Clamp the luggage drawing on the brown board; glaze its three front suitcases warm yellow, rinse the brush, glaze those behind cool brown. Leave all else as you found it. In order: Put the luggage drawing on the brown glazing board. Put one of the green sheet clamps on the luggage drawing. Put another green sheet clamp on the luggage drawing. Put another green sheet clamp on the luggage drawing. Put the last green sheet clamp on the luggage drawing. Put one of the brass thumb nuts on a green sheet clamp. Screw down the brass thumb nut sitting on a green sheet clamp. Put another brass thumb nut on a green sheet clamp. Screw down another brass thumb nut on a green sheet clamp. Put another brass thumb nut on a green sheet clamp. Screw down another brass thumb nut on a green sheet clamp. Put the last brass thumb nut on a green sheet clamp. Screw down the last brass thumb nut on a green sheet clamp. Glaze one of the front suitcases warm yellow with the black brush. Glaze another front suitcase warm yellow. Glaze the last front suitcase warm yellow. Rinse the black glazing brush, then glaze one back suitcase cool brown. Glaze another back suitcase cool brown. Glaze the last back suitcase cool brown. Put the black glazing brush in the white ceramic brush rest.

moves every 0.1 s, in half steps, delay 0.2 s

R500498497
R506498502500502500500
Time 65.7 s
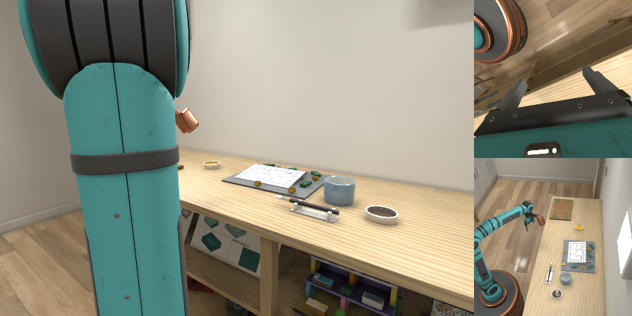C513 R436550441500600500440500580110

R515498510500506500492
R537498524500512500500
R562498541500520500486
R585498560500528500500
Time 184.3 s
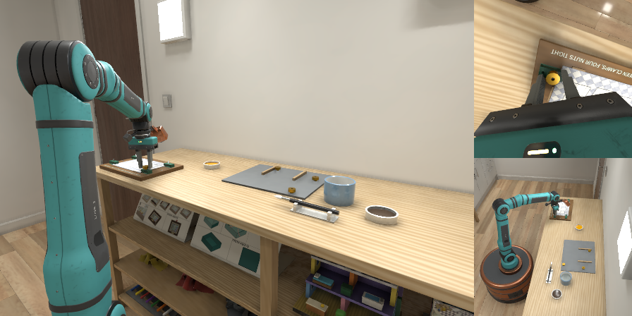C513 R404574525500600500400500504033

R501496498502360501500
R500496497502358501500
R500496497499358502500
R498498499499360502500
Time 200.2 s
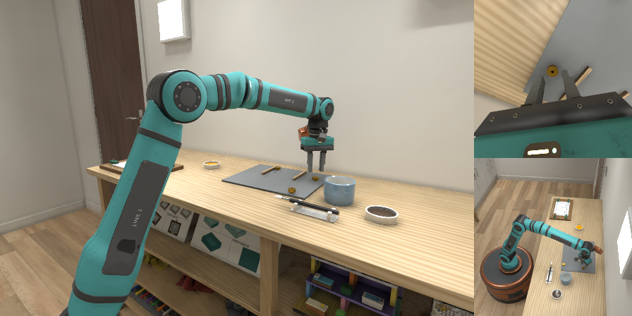C513 R577573493499600500401499486035

hold
hold
R497498500
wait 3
R497504500
R497512500
R498524499
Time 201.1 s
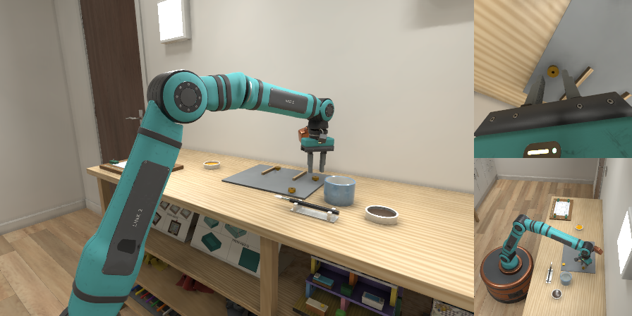C513 R577573494500600500401500486035

R498530499
R498528499
R498524499
R498514499
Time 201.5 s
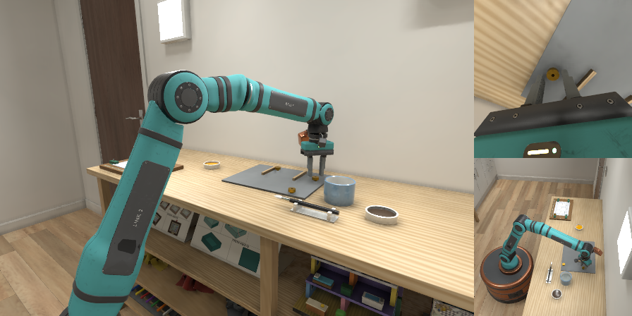C513 R577578494499600500401499486035

hold
hold
R498496499501500498466
hold
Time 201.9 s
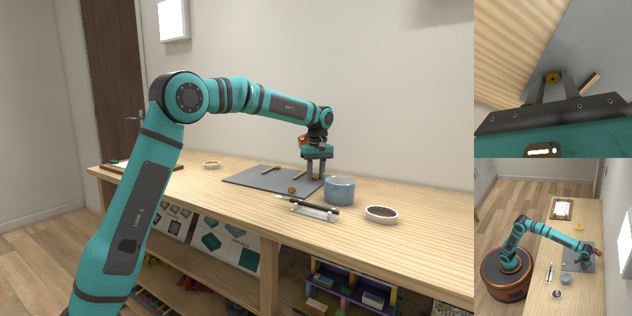C513 R577580494499600500401499486035

hold
hold
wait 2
R498486499
R496474502500498500500
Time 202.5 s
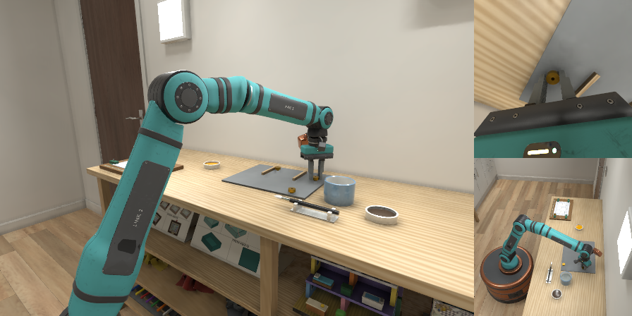C513 R577580494500600500401500486025

R481464505500492500500
R460464512500484500500
R427472521500472500500
R401480529500462500500
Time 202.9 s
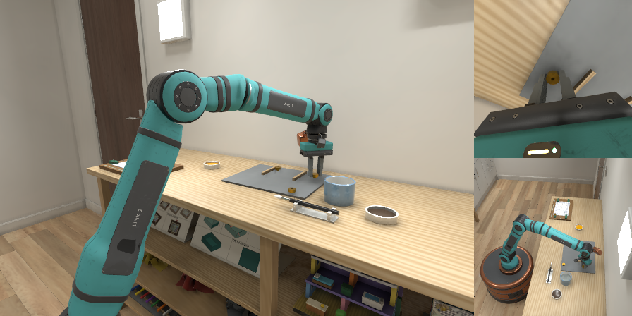C513 R575576494500600500402500483025

R383484535500456500500
R375488536500454500500
R373488538499452502500
R373488538500452503500
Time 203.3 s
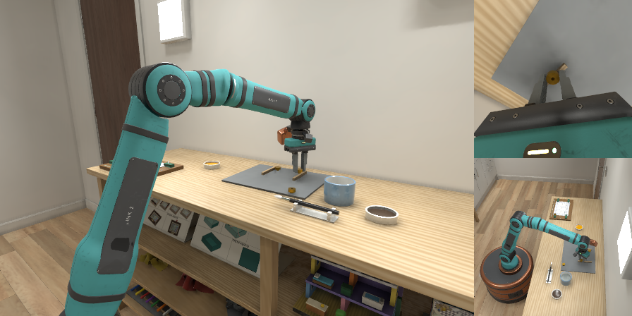C513 R557573500501600500408501460025

R373488538500452503500
R373488538502452501500
R372488539502450501500
R372488539500450500500
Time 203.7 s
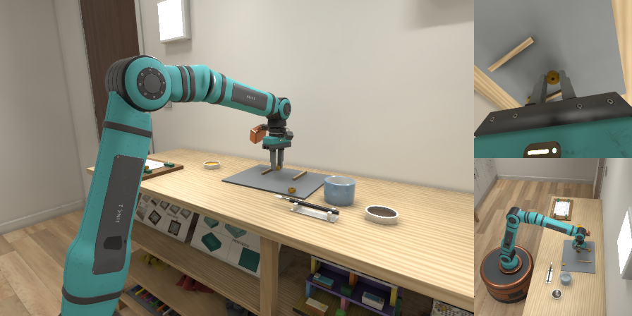C513 R536572507500600500423500436025

R372490536500450500500
R373490538500452500500
R372490536500452503500
R373490538500452503500
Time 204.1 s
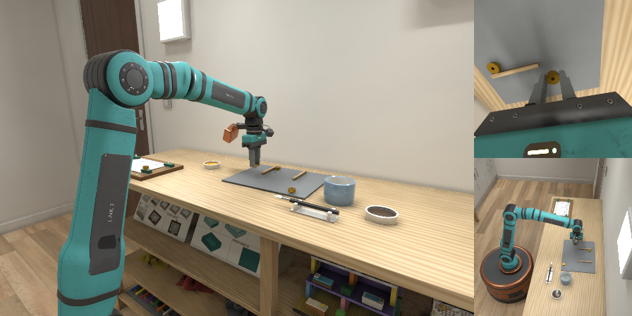C513 R515570513501600500445500417025

R375490536500452503500
R375490536502452501500
R373490538502452501500
R372490536502450501500
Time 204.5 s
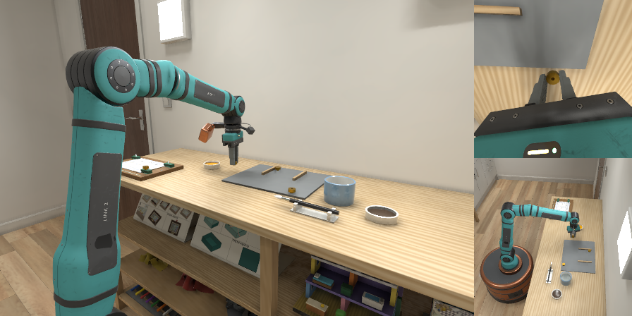C513 R494569520500600500470500404025

R373490538499450502500
R375490536499452502500
R373490538499452502500
R373490538502452501500
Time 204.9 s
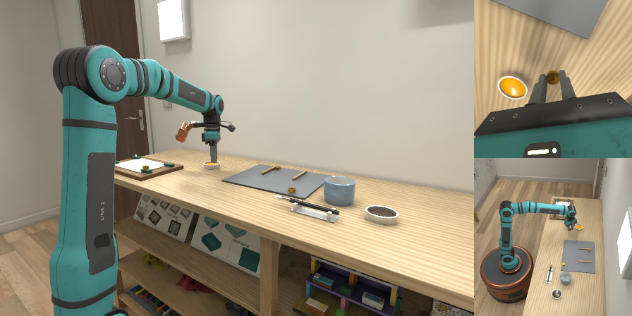C513 R472568527501600500499500400025

R373490538502450501500
R373490535502450501500
R373490535500452503500
R372490536499452502500
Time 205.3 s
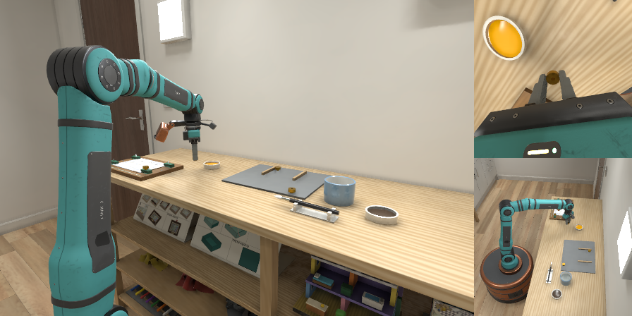C513 R454567533501600500524500403025

R373490538499452502500
R373490538500450500500
R375492536502450501500
R375492536502452501500
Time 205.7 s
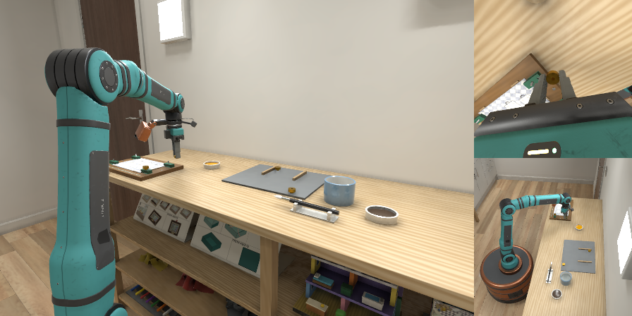C513 R430566540500600499553499415025

R373492538502452501500
R373492538500452500500
R373494538499450502500
R375494536499450502500
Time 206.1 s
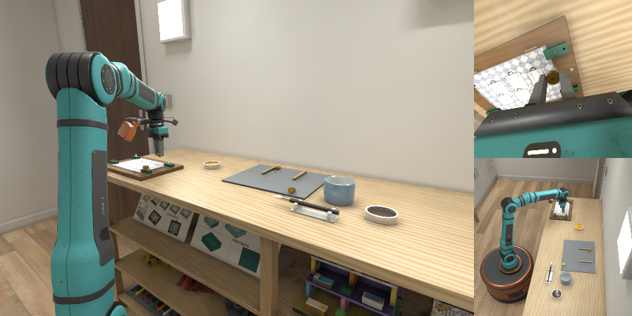C513 R412565546501600500573500431025

R375496536500452503500
R373496535502452501500
R372496536502452501500
R372498536500450500500
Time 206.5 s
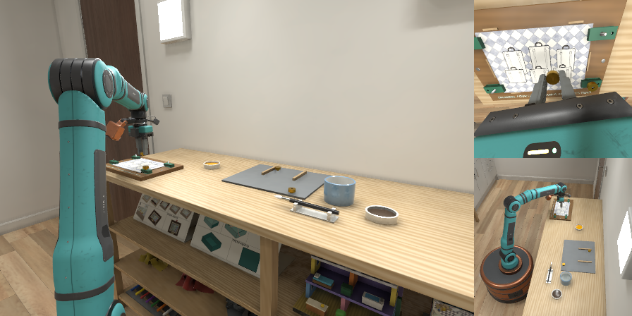C513 R388565553500600500591500458025

R372498536500450500500
R375498536502452501500
R383498532502456501500
R396500528502460501500
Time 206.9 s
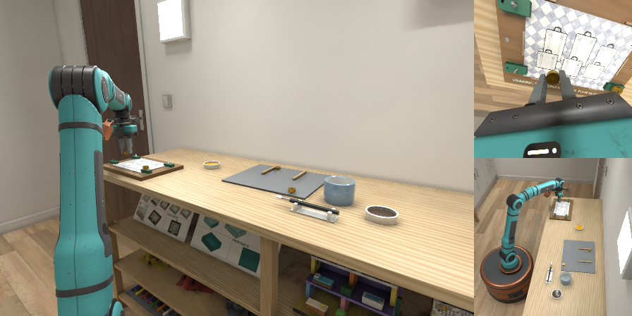C513 R367565560501600500599499486025

R425508520500470500500
R454514512500482500500
R481512505
R493504499
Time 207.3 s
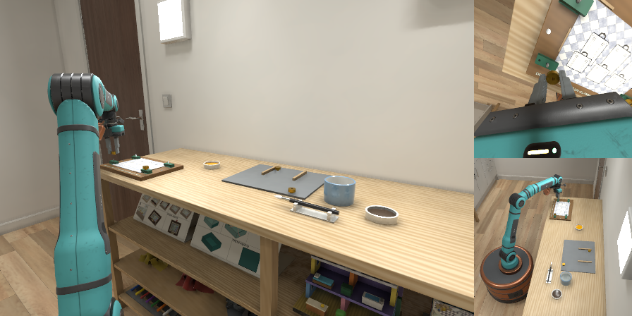C513 R352566564501600500600499505025

hold
hold
hold
hold
hold
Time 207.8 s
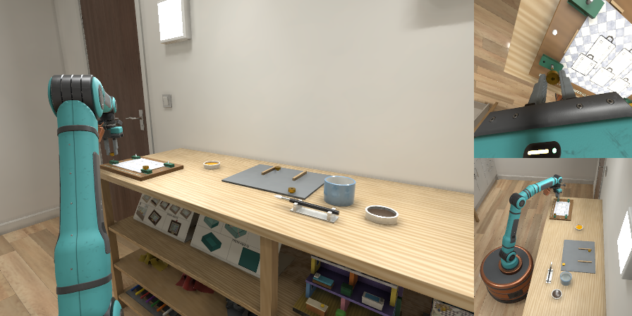C513 R352567565500600500600500506025

R501496496
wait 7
R499500502
R499506507
R500510510
R500512510
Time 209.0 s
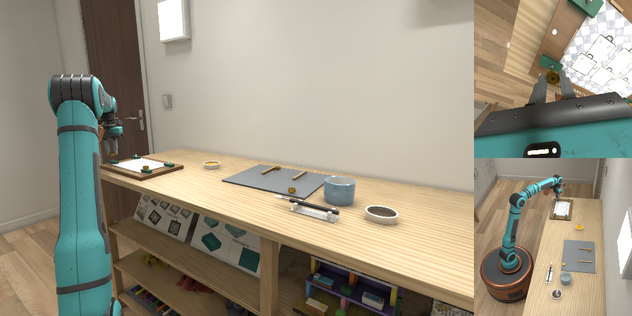C513 R352567564500600500600500506025

R499512504
R499510502
R500506497
R500504497
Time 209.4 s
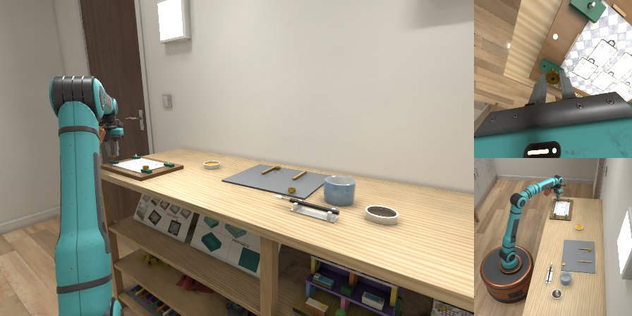C513 R352569566500600500600500506025

R500502497
R500502497
hold
hold
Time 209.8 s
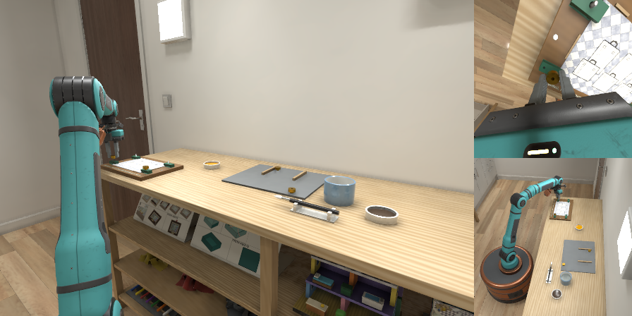C513 R352571566500600500600500506025

hold
R500500497
R500504497
R500508497
R500508497
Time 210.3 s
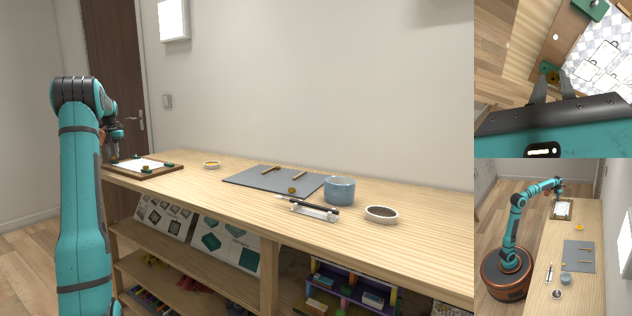C513 R352572566500600500600500506025

R500506497
R500502497500506500500
R500498497500544500500
R500498497500590500500
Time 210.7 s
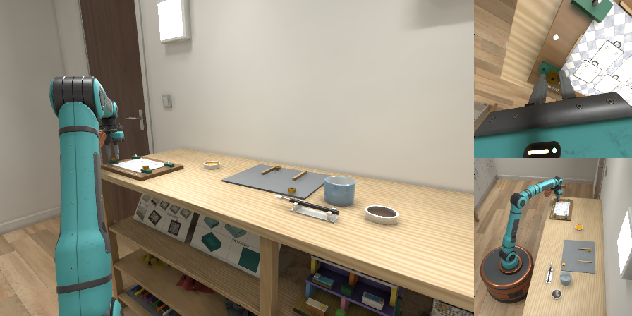C513 R352573566500600500600500506025

R500498497500624500500
R500498497500636500500
R500498497502640501500
R500498497502640501500
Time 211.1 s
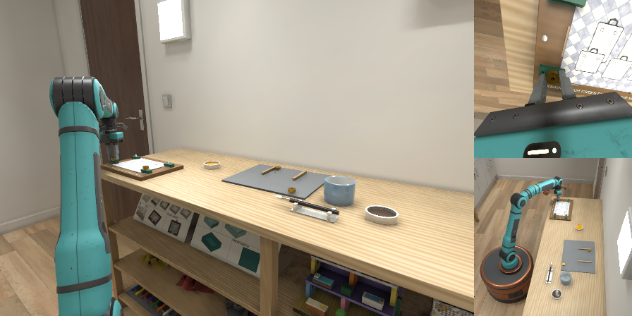C513 R351573566500600500590500457025

R500498497500642500500
R500498497500640500500
R500498497500642500500
R500498497501640498500
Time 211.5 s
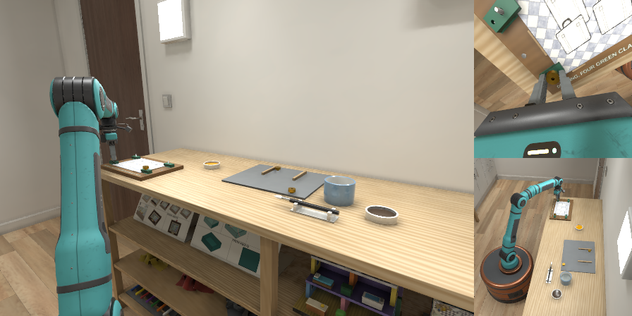C513 R351573567500600500530500405025

R501498498501642498500
R501498498501640498500
R500498497501642498500
R500498497501640498500
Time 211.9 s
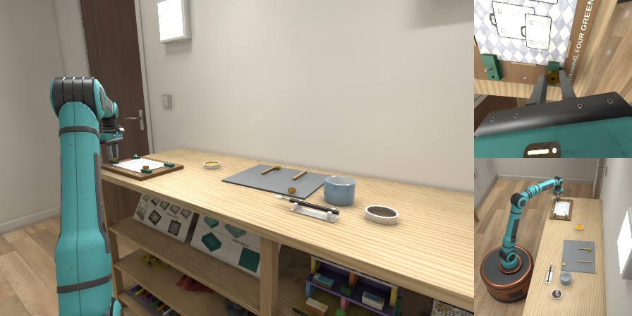C513 R351574567500600500450500413025

R500498497501640498500
R500498497501640498500
R501498496501642498500
R501498496501642498500
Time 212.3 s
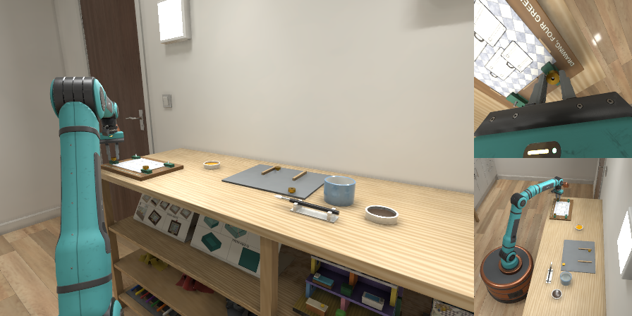C513 R351574567500600500403500477025

R501498496500642500500
R500498497498640499500
R500498497498640499500
R500498497498640499500
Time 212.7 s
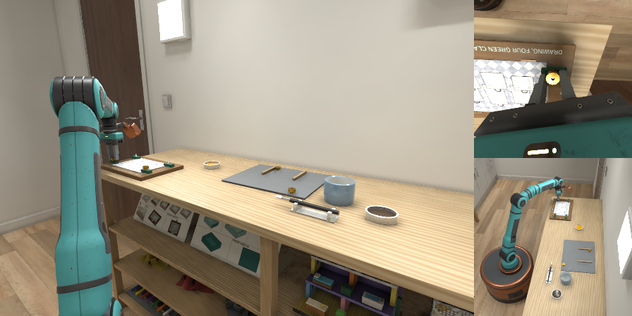C513 R352574567499600501412499547025

R500498497498642499500
R500498497498642499500
R500498497500642500500
R500498497500640500500
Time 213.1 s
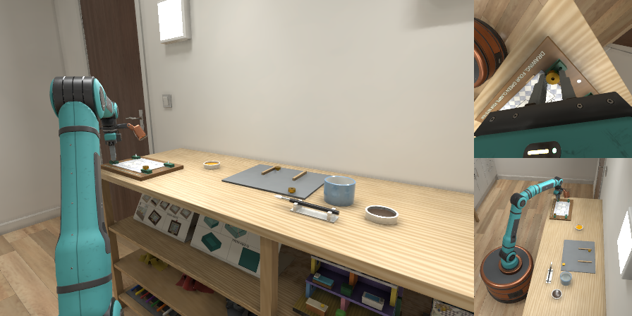C513 R352574567500600500485499599025

R500498497500640500500
R500498497500634500510
R500498497500596500508
hold
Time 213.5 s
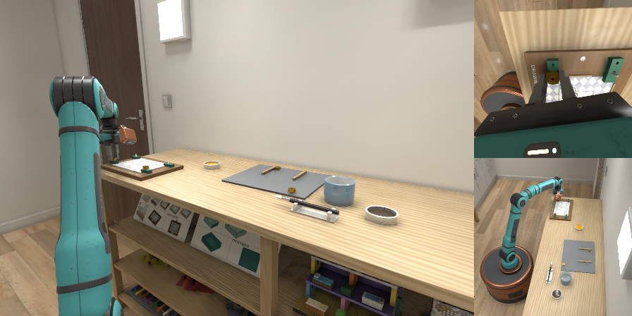C513 R352574567500600500553500585025

R500496497
R500496497500496500500
R500496497500454500500
R500496497500410500500
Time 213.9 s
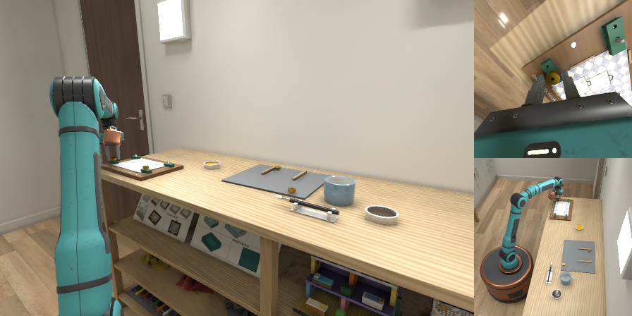C513 R352574567500600500583500555033

R500496497500376500500
R500496497500364500500
R500498497500360500500
R500498497500360500500
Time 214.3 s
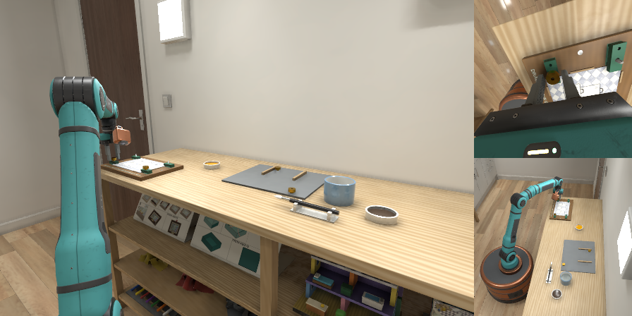C513 R352574567500600500546500589033

R500498497500358500500
R500496497500358500500
R500496497500358500500
R500496497502360501500
